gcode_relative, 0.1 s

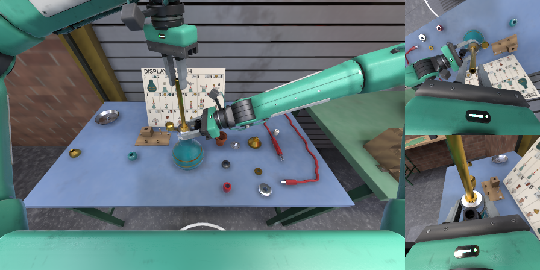R 479 59 185, 5 90 -42, 100 -6 0, 53. L 479 65 367, 0 -2 -100, 55 84 -2, 26. Base. Head 0 48. Camera 132 0 543, 67 0 -74, 0 -100 0

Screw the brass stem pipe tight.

T1 G91 G1 X-0.1 Y-0.1 Z-0.3 A0.0 B0.0 C0.0 S43.6
T2 G91 G1 X0.1 Y-0.4 Z0.2 A0.1 B0.1 C11.4 S26.2
